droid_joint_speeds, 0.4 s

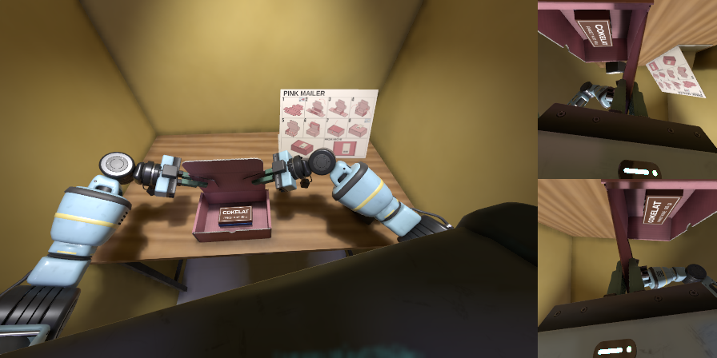R joints 48 33 -36 104 81 -54 123, 507 -68 172, 28 85 -45, -95 16 -27, 8. L joints 59 25 -30 79 96 -80 95, 537 93 172, -5 -88 -47, 95 -19 27, 7. Torso joints 470. Base. Camera 145 -19 605, 63 -16 -76, -24 -97 0

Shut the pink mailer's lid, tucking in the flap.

[-0.28, 0.08, -0.02, 0.30, -0.40, 0.37, -0.28, 1.00, -0.38, 0.11, 0.15, 0.42, -0.08, 0.32, -0.46, 1.00, 0.000, 0.000, 0.000, 0.000]
